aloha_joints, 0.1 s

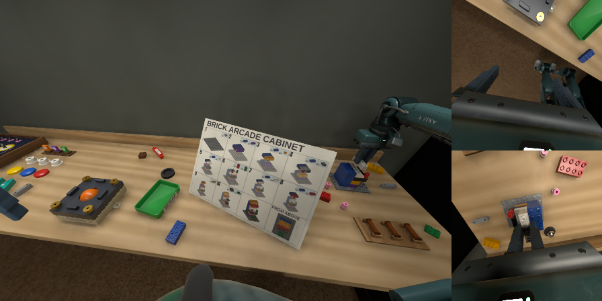R joints 102 64 -111 54 -79 85 2, 488 -583 977, 0 0 -100, 25 97 0, 14. L joints 144 88 -120 120 104 -109 33, 321 399 1102, 1 -1 -100, 0 -100 1, 110. Torso joints 412. Base. Camera 116 -12 1355, 80 -11 -59, -14 -99 0
[2.517, 1.541, -2.095, 2.086, 1.813, -1.908, 0.583, 1.00, 1.775, 1.125, -1.938, 0.935, -1.387, 1.476, 0.041, 0.13, 0.412, 0.000, 0.000, 0.000]

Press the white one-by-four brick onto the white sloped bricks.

[2.517, 1.541, -2.096, 2.086, 1.813, -1.908, 0.582, 1.00, 1.742, 1.102, -1.938, 0.890, -1.376, 1.453, 0.050, 0.07, 0.412, 0.000, 0.000, 0.000]
